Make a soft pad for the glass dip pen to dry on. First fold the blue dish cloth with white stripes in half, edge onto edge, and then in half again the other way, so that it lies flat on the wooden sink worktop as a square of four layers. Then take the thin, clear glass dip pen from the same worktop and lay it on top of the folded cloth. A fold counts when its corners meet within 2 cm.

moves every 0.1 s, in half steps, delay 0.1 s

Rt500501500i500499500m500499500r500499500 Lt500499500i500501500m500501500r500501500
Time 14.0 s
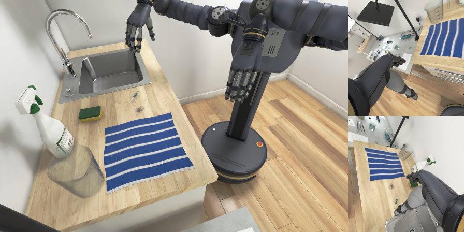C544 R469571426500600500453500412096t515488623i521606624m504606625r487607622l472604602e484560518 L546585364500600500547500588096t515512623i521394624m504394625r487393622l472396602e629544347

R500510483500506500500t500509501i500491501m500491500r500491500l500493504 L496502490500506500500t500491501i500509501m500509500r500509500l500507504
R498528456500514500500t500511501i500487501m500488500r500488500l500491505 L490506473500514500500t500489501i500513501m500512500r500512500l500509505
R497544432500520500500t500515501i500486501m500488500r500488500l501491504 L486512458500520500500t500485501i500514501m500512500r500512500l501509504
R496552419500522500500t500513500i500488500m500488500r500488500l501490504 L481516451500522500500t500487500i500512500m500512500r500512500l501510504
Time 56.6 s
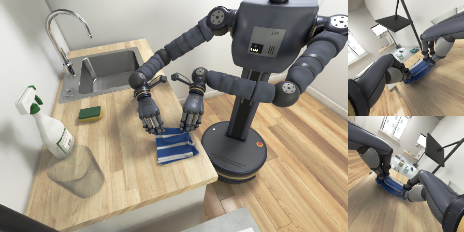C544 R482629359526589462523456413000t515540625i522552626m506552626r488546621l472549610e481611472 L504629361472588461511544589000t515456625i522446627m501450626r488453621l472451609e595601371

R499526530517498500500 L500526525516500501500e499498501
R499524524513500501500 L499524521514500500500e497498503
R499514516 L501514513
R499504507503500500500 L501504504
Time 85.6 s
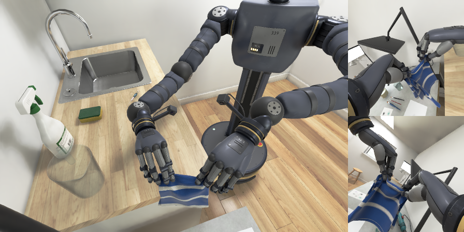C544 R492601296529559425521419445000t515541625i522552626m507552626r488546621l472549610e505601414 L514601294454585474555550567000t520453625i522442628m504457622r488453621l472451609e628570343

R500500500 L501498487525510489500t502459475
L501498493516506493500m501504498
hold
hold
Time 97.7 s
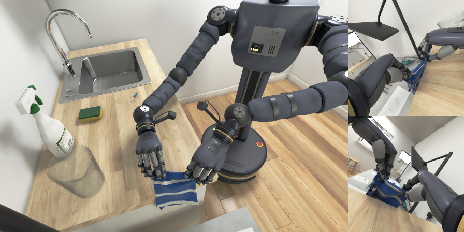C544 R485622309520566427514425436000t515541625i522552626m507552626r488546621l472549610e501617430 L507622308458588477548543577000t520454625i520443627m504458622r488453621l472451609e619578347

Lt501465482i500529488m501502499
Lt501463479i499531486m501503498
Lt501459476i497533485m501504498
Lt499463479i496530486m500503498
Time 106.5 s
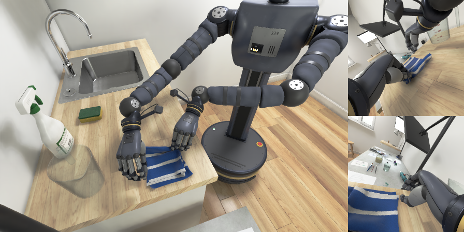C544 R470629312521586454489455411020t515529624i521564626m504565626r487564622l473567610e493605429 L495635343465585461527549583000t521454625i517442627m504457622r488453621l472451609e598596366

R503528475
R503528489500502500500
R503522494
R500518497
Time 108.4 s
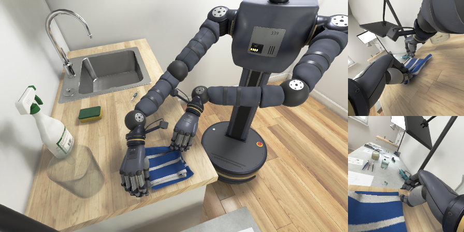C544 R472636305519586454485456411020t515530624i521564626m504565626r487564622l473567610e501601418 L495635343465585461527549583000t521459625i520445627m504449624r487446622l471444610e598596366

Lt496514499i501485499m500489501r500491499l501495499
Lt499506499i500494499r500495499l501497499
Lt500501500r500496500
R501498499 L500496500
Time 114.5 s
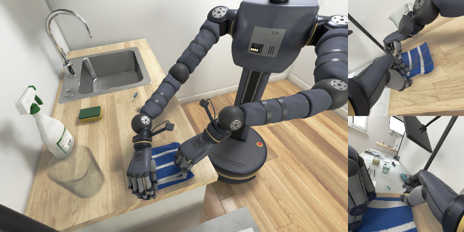C544 R478637303523582448482451415019t515530624i521564626m504565626r487564622l473567610e502606420 L505636329481598506587514547025t515473625i521433626m504434625r488433622l472431609e614587351

L508500503
hold
hold
hold
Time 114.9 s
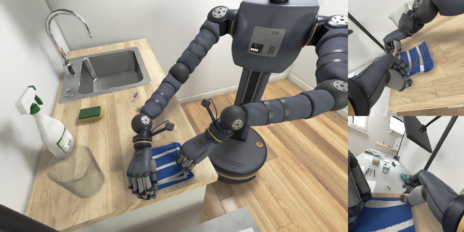C544 R478636302523582448482451415019t515530624i521564626m504565626r487564622l473567610e502606420 L506636330481598506587514547025t515473625i521433626m504434625r488433622l472431609e616587350

R500480500 L497480500
R500458500 L499462499
R500444503t500499500 L500452500
R497446511t500498500i500504500m500503500r500504500l500504500 L504450499t500503500i500497500m500496500r500496500l500496500
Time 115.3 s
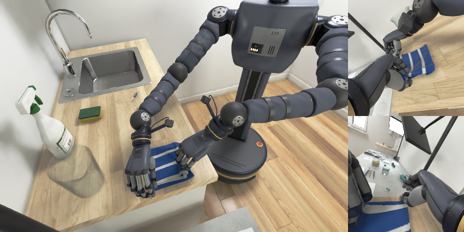C544 R478631302523582448482451415023t514527625i521564626m504565626r487564622l473567610e501605420 L506631329481598506587514547025t515473625i521433626m504434625r488433622l472431609e616585349

R490456535504512499500m500504500e453500552 L510456490t500512500i500488500m500488500r500489500l500488500e508472491
R483470565510524496500 L514466483t500515500i500485500m500485500r500488500l501487500
R482482583511528494500 L517472480m500488500r500488500
R480482591513530493500 L518474479l500495500
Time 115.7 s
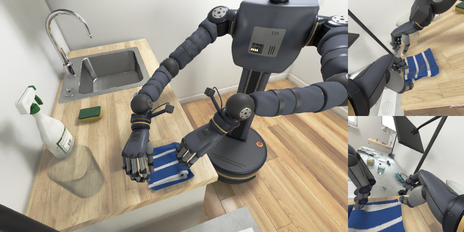C544 R475622313518584449471455415028t514525625i521568626m504568626r487568622l473570610e491605432 L508622327481598506587514547049t515485625i521421626m504421626r488422622l473419610e618580348

R480484591513532493500 L523476474
R479484589513532493500 L524476473
R479484589513532493500 L523476474
R478484591514532494500 L521476476
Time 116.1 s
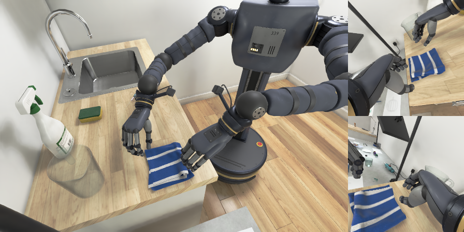C544 R470619333510588454449465421028t514525625i521568626m504569626r487568622l473571610e483607450 L513617321481598506587514547056t515488625i521418625m504418626r488417622l472416610e621578346

R478484591514532494500 L521476476
R476484589514532494500 L523476474
R476486589516532493500 L523476474
R478488591516532493500 L521476476
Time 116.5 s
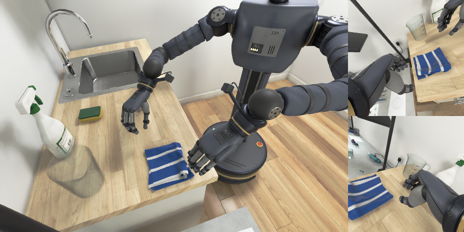C544 R464616354503592462430474433028t514525625i521568626m504569626r487568622l473571610e479605464 L517611316481598506587514547056t515488625i521418625m504418626r488417622l472416610e625576344

R478492591513532493500 L518478479500500497500
R476498589513532493500 L517480480499500496500
R475502591516532493500 L516482484497500494500
R475504591516530493500 L514484486497500492500
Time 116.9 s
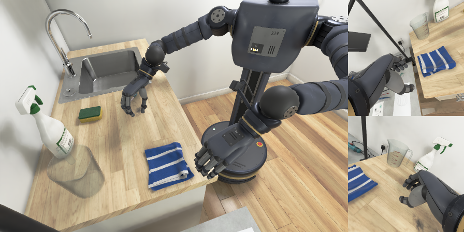C544 R459615374498596471415483451028t514525625i521568626m504569626r487568622l473571610e477601476 L522607311483598505587512547056t515488625i521418625m504418626r488417622l472416610e627574343

R476506589516530493500 L513484484497500492500
R476506589516532493500e494464551 L513484484497498492500
R476508589514532494500 L513484484497498492500
R475506591514532494500 L514484483499500493500e493478501
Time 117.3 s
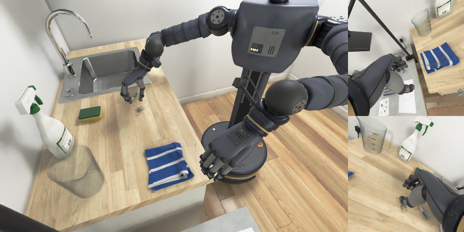C544 R454617394497598481405491471028t514525625i521568626m504569626r487568622l473571610e475594488 L525603307490599503588507547056t515488625i521418625m504418626r488417622l472416610e626570344

R475506591514532494500 L514482483499500493500
R476506589514532494500 L514484483497500492500
R479508586514532494500 L514484486497500492500
R479512581514530494500 L513484487497500492500
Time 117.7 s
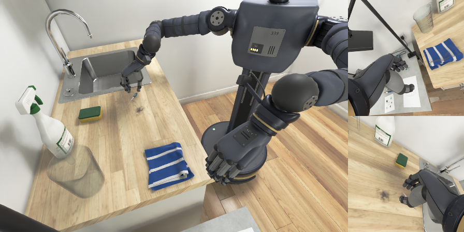C544 R448618415497600492400497495028t514525625i521568626m504569626r487568622l473571610e476584499 L528600304496600502588503547056t515488625i521418625m504418626r488417622l472416610e624566344

R480522568511524494500 L510488487497500494500
R485532552508518497500 L507492490499500496500
R492542528
R499546510501502499500 L501498499
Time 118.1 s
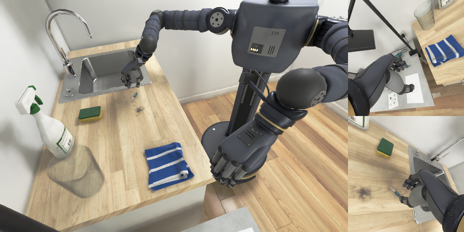C544 R445624429500600500401500512028t514525625i521568626m504569626r487568622l473571610e478574507 L530597301500600500588500547056t515488625i521418625m504418626r488417622l472416610e623564345

R501532501
hold
hold
hold
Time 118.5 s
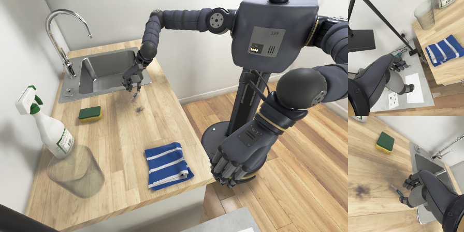C544 R445630429500600500401500512028t514525625i521568626m504569626r487568622l473571610e478574507 L530597301500600500588500547056t515488625i521418625m504418626r488417622l472416610e623563345

L500500500
R500502500
R497516503500504500500
R496530504500506500500
R497534503500504500500
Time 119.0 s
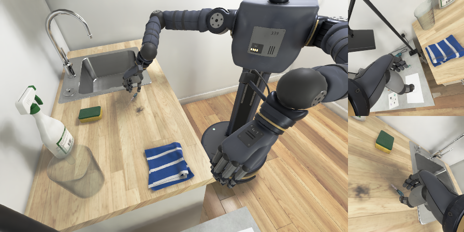C544 R444632430500600500401500514028t514525625i521568626m504569626r487568622l473571610e478574507 L530597301500600500588500547056t515488625i521418625m504418626r488417622l472416610e623563345

R497528503
R500522503500502500500
R501516501
hold
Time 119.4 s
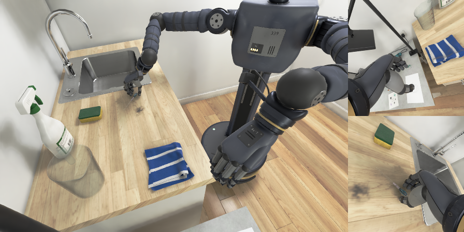C544 R444638430500600500401501516028t514525625i521568626m504569626r487568622l473571610e478576506 L530597301500600500588500547056t515488625i521418625m504418626r488417622l472416610e623563345

R500502500
Rt501507500i500495500m500495500r500495500l500496500
Rt501508500i500494500m500494500r500494500l500495500
Ri500494500m500494500r500494500l500495500
Rt500508499i500494500m500494500r500494500l500494500
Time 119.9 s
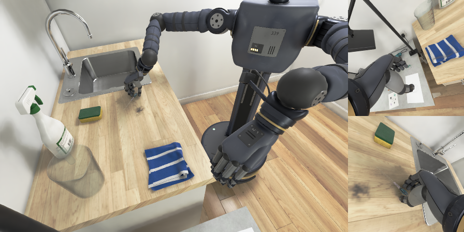C544 R444638430501600500401501516021t515528625i521564626m504565626r487565622l473568610e478577506 L530597301500600500588500547056t515488625i521418625m504418626r488417622l472416610e623563345

Rt500508499i500494500m500494500r500494500l500494500
Rt500507499i500494499m500494499r500494500l500494500
Rt500501499i500499499m500494499r500494499l500494500
Rt501502499i500497499m500499499r500494499l500493500
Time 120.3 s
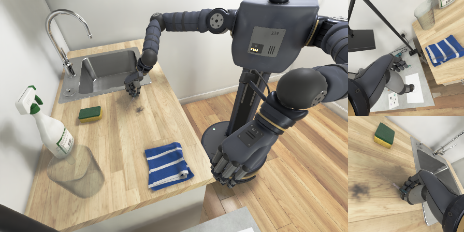C544 R444638430500600500401500516009t514534625i521559626m504558626r487557622l473560610e478577506 L530597301500600500588500547056t515488625i521418625m504418626r488417622l472416610e623563345

Rt501507498i500495499m500499499
Rt501512497i499493498m500499499
Rt501513496i499493498m500498499
Rt501511497
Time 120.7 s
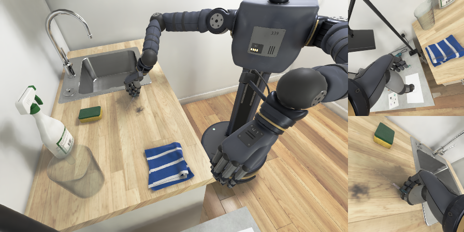C544 R444638430500600500401500516008t515535624i521559626m504557625r487552621l472554610e478577506 L530597301500600500588500547056t515488625i521418625m504418626r488417622l472416610e623563345

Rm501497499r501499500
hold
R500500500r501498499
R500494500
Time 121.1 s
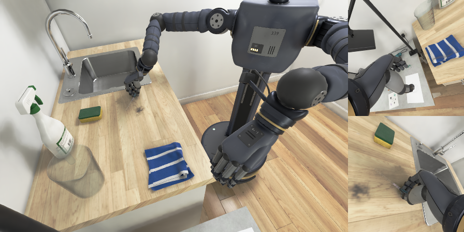C544 R444638430500600500401500516008t515535624i521559626m504557625r488552622l472553610e478577506 L530597301500600500588500547056t515488625i521418625m504418626r488417622l472416610e623563345

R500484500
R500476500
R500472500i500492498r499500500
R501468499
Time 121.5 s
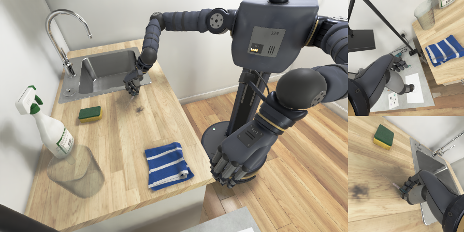C544 R444636430500600500401500516008t515536624i521559626m504557625r488551621l472553610e478576506 L530597301500600500588500547056t515488625i521418625m504418626r488417622l472416610e623563345

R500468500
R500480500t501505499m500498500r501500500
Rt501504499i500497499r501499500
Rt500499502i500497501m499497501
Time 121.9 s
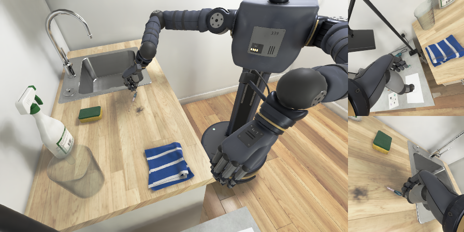C544 R444630430500600500401500516000t515543623i521554625m505554624r487551621l472553610e478574507 L530597301500600500588500547056t515488625i521418625m504418626r488417622l472416610e623563345

Rt500500502m499497501
R500500500500498500500t500491501i500504500m500506500r500509500l500508500
R500502500500492500500t500484500i500514499m500516500r500514501l499515500
R500504500500484500500i500516500r500512500l500512500
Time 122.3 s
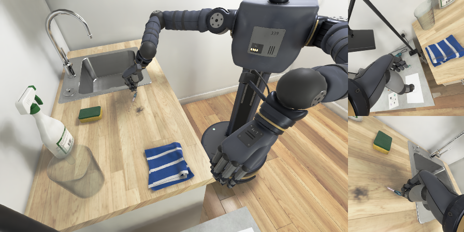C544 R444630430500600500401500515000t515540625i521553626m504553625r488552621l472555610e478574507 L530597301500600500588500547056t515488625i521418625m504418626r488417622l472416610e623563345

R500506500500480500500i500512500r500510500l501507499
R501506499500480500500r500506500l501505499
R501504499500480500500
R501504499499480501500
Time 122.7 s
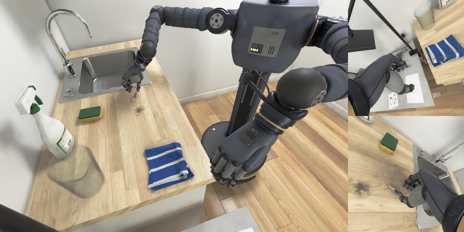C544 R444631430500600500400500501027t515526624i521568626m504568625r488567621l473568609e479568509 L530597301500600500588500547056t515488625i521418625m504418626r488417622l472416610e623563345

R500506500499482501500
R500510500500484500500
R500520497500490500500
R499530499
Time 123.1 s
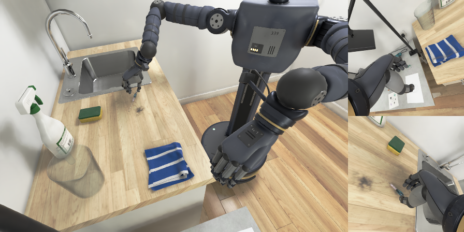C544 R444632430500600500401500487028t515525624i521569626m504568625r488568622l473571609e480563511 L530597301500600500588500547056t515488625i521418625m504418626r488417622l472416610e623563345

R500528500
R500520500
R500510500
hold
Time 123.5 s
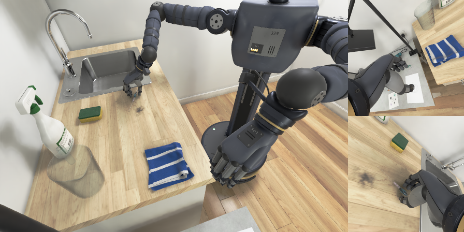C544 R444638429500600500401500486028t515525624i521569626m504568625r488568622l473571609e479565510 L530597301500600500588500547056t515488625i521418625m504418626r488417622l472416610e623563345

hold
Rt500505500i500494500m500495500r500496500l500496500
Rt500506500r500495500l500495500
Ri500493500m500495500r500495500
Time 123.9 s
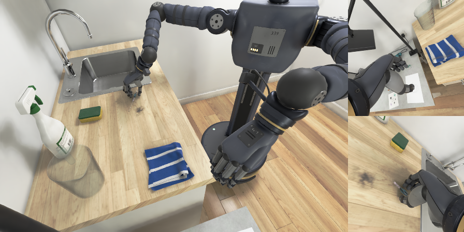C544 R444638429500600500401500486023t515528624i521567626m504566626r488566622l473569609e479565510 L530597301500600500588500547056t515488625i521418625m504418626r488417622l472416610e623563345

Rt500505500i500493500m500494500r500495500l500496500
Rt500504500i500493500m500495500r500495500l500496500
Rt500504500i500492499m500494500r500495500l500496500
Rt500505500i500497499m500494500r500495500l500496500
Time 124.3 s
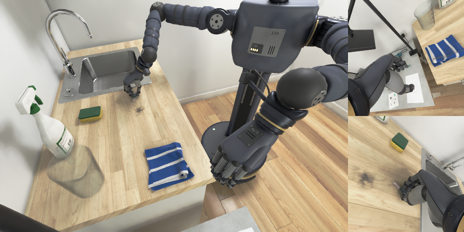C544 R444638429500600500401500486011t515533625i521560626m504559626r488560622l473563609e479565510 L530597301500600500588500547056t515488625i521418625m504418626r488417622l472416610e623563345

Rt500500499m500494500r500495500l500496500
Rt500502499i500497499m500499499r500494500l500495500
Rt501507498i499494499m501499499r500494500l500492500
Rt501512497i499493498m501499499
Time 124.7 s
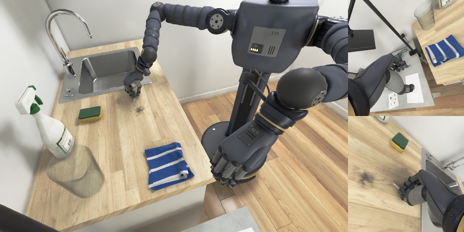C544 R444638429500600500401500486009t515532625i521558626m504555626r488553622l472558609e479565510 L530597301500600500588500547056t515488625i521418625m504418626r488417622l472416610e623563345

Rt501513497i499493498m500498499
Rm500497498
hold
R500502500r500498499
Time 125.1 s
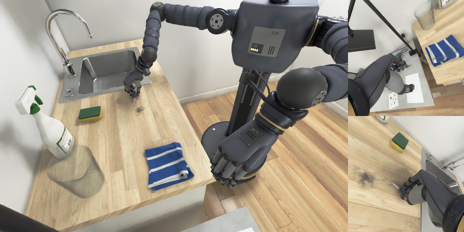C544 R444638429500600500401500486007t515534625i521558626m504556625r488551622l472552609e479565510 L530597301500600500588500547056t515488625i521418625m504418626r488417622l472416610e623563345

Ri500492497m500497499
R500500500
R500494500
R500484500
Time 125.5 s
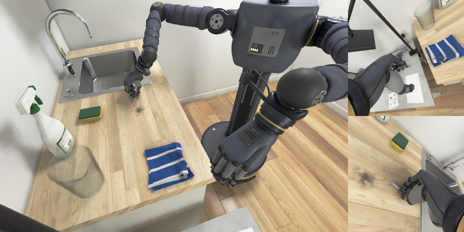C544 R444638429500600500401500486007t515534625i522557626m504556625r487550622l472552609e479565510 L530597301500600500588500547056t515488625i521418625m504418626r488417622l472416610e623563345

R500476500
R500472500
R500468500
R500468500
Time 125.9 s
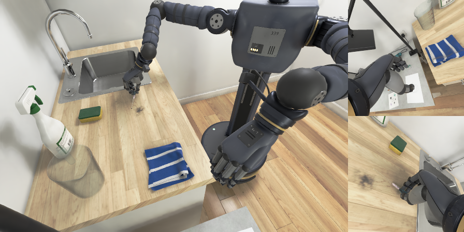C544 R444633429500600500401500486007t515534625i522557626m504556625r487550622l472552609e480563511 L530597301500600500588500547056t515488625i521418625m504418626r488417622l472416610e623563345

R500480500
hold
hold
hold
R508482477
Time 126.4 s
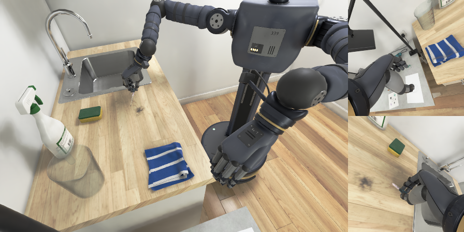C544 R444630429500600500401500486007t515534625i522557626m504556625r487550622l472552609e480561511 L530597301500600500588500547056t515488625i521418625m504418626r488417622l472416610e623563345

R518464453
R525460432500496500500
R531464415500490500500e481630419
R534478404501484499500e487614402
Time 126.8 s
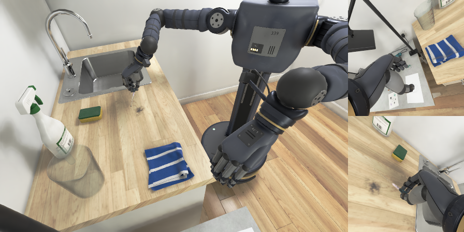C544 R447623420500600499401500485007t515534625i522557626m504556625r487550621l472552609e477576506 L530597301500600500588500547056t515488625i521418625m504418626r488417622l472416610e623563345

R536494398500478500500e493580400
R538502399501476501500e498558405
R538502402501476501500e504546405
R538502402499476501500
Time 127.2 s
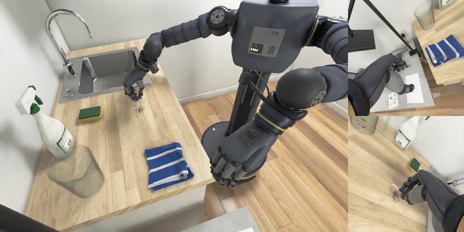C544 R455621399500600500405500470007t515534625i522557626m504556625r487550621l472552609e475596484 L530597301500600500588500547056t515488625i521418625m504418626r488417622l472416610e623563345

R536502401497476500500
R536502401499476499500
R536504401500476500500
R536504401499476501500
